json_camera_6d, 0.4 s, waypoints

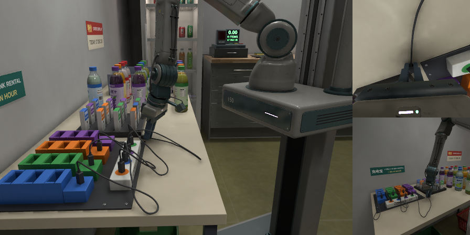R -99 62 934, -27 89 37, -32 28 -90, 12. Base. Camera 357, 0 -95 -30
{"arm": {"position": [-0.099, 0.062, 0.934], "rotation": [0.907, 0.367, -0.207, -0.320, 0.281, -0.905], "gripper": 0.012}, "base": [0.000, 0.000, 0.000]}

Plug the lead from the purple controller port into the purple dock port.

{"arm": {"position": [-0.084, 0.065, 0.924], "rotation": [0.785, 0.437, -0.440, -0.574, 0.245, -0.781], "gripper": 0.000}, "base": [0.000, 0.000, 0.000]}
